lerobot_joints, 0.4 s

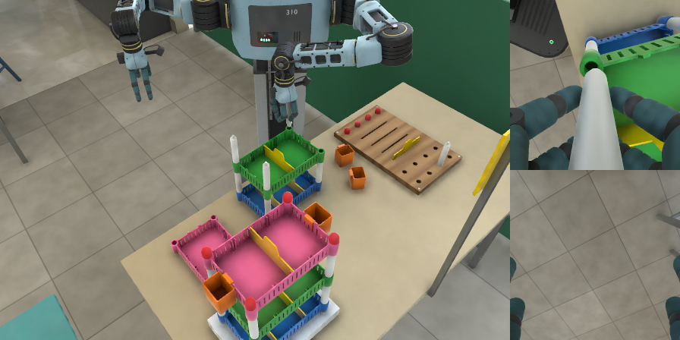R joints 92 126 -78 135 99 -101 -2, 232 -451 324, 0 0 -100, 98 22 0, 112, tips 19 -66 131, 19 66 131, -19 66 131, -19 -66 131. L joints 96 20 -101 125 88 -79 -50, 298 5 229, 3 -1 -100, 90 43 2, 14, tips 18 15 130, 19 -15 130, -19 -6 127, -19 6 127. Torso joints 737. Base. Camera 1372 -21 1144, -67 -5 -74, -2 100 -5
{"right_j1.pos": 92.3, "right_j2.pos": 125.7, "right_j3.pos": -77.8, "right_j4.pos": 135.3, "right_j5.pos": 99.1, "right_j6.pos": -100.7, "right_j7.pos": -2.2, "right_grip.pos": 100, "right_thumb_x.pos": 18.6, "right_thumb_y.pos": -65.9, "right_thumb_z.pos": 131.1, "right_index_x.pos": 18.6, "right_index_y.pos": 65.7, "right_index_z.pos": 131.2, "right_middle_x.pos": -18.6, "right_middle_y.pos": 65.7, "right_middle_z.pos": 131.2, "right_ring_x.pos": -18.6, "right_ring_y.pos": -65.7, "right_ring_z.pos": 131.2, "left_j1.pos": 96.4, "left_j2.pos": 20.4, "left_j3.pos": -101.5, "left_j4.pos": 125.2, "left_j5.pos": 87.5, "left_j6.pos": -78.7, "left_j7.pos": -49.8, "left_grip.pos": 13, "left_thumb_x.pos": 18.2, "left_thumb_y.pos": 15.4, "left_thumb_z.pos": 130.5, "left_index_x.pos": 18.6, "left_index_y.pos": -15.1, "left_index_z.pos": 130.4, "left_middle_x.pos": -18.6, "left_middle_y.pos": -6.4, "left_middle_z.pos": 127.1, "left_ring_x.pos": -18.6, "left_ring_y.pos": 6.5, "left_ring_z.pos": 127.1, "t1.pos": 737.0, "forward.pos": 0.0, "left.pos": 0.0, "turn_left.pos": 0.0}

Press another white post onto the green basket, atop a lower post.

{"right_j1.pos": 92.3, "right_j2.pos": 125.7, "right_j3.pos": -77.8, "right_j4.pos": 135.2, "right_j5.pos": 99.1, "right_j6.pos": -100.7, "right_j7.pos": -2.2, "right_grip.pos": 100, "right_thumb_x.pos": 18.6, "right_thumb_y.pos": -65.8, "right_thumb_z.pos": 131.2, "right_index_x.pos": 18.6, "right_index_y.pos": 65.7, "right_index_z.pos": 131.2, "right_middle_x.pos": -18.6, "right_middle_y.pos": 65.7, "right_middle_z.pos": 131.2, "right_ring_x.pos": -18.6, "right_ring_y.pos": -65.7, "right_ring_z.pos": 131.2, "left_j1.pos": 93.2, "left_j2.pos": 20.4, "left_j3.pos": -104.5, "left_j4.pos": 124.6, "left_j5.pos": 83.4, "left_j6.pos": -75.8, "left_j7.pos": -49.8, "left_grip.pos": 0, "left_thumb_x.pos": 19.1, "left_thumb_y.pos": 5.8, "left_thumb_z.pos": 126.2, "left_index_x.pos": 18.6, "left_index_y.pos": -1.0, "left_index_z.pos": 124.9, "left_middle_x.pos": -18.6, "left_middle_y.pos": -2.8, "left_middle_z.pos": 124.7, "left_ring_x.pos": -18.6, "left_ring_y.pos": 2.1, "left_ring_z.pos": 124.8, "t1.pos": 737.0, "forward.pos": 0.1, "left.pos": 0.0, "turn_left.pos": 0.0}
